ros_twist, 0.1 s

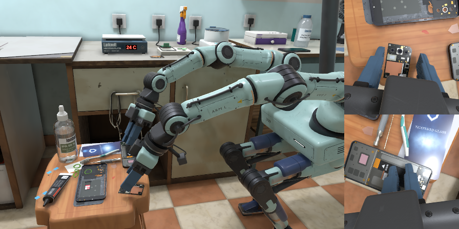R 634 2 528, 46 24 -86, 50 -87 2, 13. L 649 211 524, 49 -17 -86, -33 -94 0, 55. Camera 693 821 984, -23 -89 -40, -97 23 4

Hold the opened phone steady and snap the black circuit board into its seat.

right_twist: {linear: {x: 0.000, y: 0.000, z: 0.000}, angular: {x: 0.00, y: 0.00, z: 0.00}}
right_gripper: {position: 0.013}
left_twist: {linear: {x: 0.000, y: 0.000, z: 0.000}, angular: {x: 0.00, y: 0.00, z: 0.00}}
left_gripper: {position: 0.055}
